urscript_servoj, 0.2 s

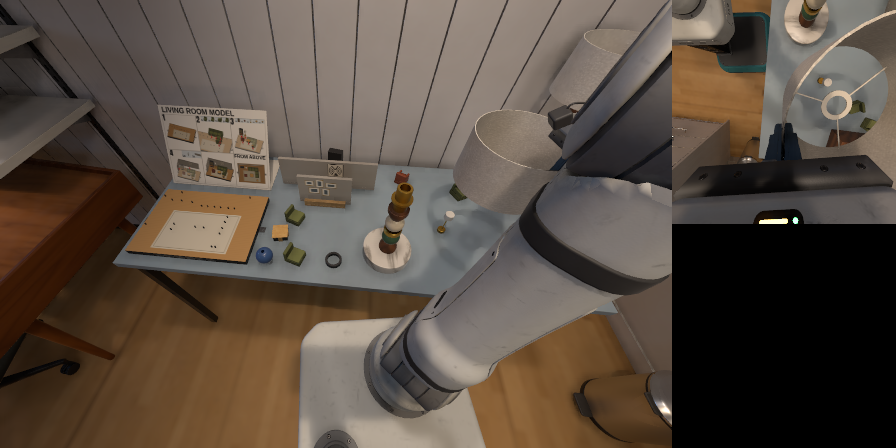R joints 48 1 106 0 72 38, 338 -306 397, 0 -1 -100, 100 7 0, 2. Torso joints 509. Base. Camera -3 145 752, 60 -3 -80, -6 -100 0
servoj([0.8313, 0.0252, 1.8567, -0.0030, 1.2531, 0.6700])
rq_move(251)
set_torso([0.509])
set_base([0.000, 0.000, 0.0000])

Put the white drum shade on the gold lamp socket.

servoj([0.7402, -0.0621, 1.8401, 0.0021, 1.3542, 0.4414])
rq_move(254)
set_base([0.000, 0.000, -0.0001])
